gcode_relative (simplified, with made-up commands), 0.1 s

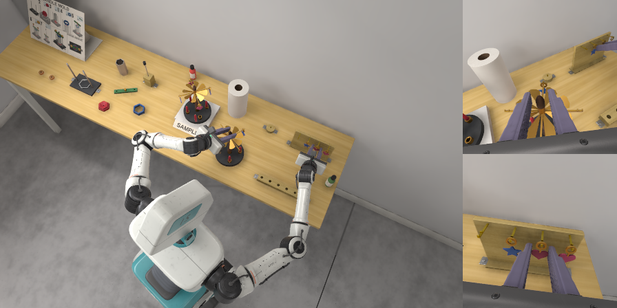R 813 -119 111, 81 24 -53, 28 -96 0, 30. L 545 202 231, 82 -9 -57, -11 -99 0, 32. Base. Camera -15 -285 1642, 31 27 -91, 68 -73 2

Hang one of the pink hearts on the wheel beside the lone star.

T1 G91 G1 X-2.5 Y-0.6 Z1.8 A0.0 B0.0 C0.0 S22.0
T2 G91 G1 X0.2 Y-0.1 Z-0.5 A0.0 B0.0 C-3.2 S31.6
